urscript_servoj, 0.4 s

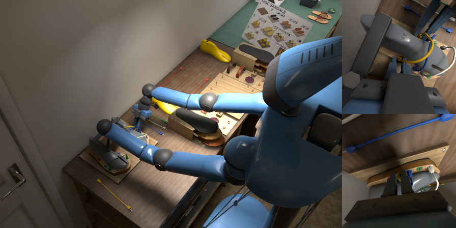R joints -16 64 27 30 -82 -70, 718 88 875, 2 53 -85, -100 9 4, 15. L joints 7 56 46 27 -98 -77, 742 194 882, 11 -44 -89, -97 -25 0, 16. Torso joints 554. Base. Camera -118 911 2285, 39 -54 -75, -80 -60 0
servoj([-0.2847, 1.1165, 0.4786, 0.5308, -1.4278, -1.2166]) # right
rq_move(213) # right
servoj([0.1195, 0.9803, 0.8093, 0.4723, -1.7041, -1.3491]) # left
rq_move(212) # left
set_torso([0.554])
set_base([0.000, 0.000, 0.0000])

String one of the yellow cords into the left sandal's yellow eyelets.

servoj([-0.2306, 1.0282, 0.7366, 0.5732, -1.5843, -1.2115]) # right
servoj([0.1431, 0.9586, 0.9420, 0.4822, -1.7832, -1.3443]) # left
rq_move(211) # left
set_base([0.000, 0.000, 0.0002])
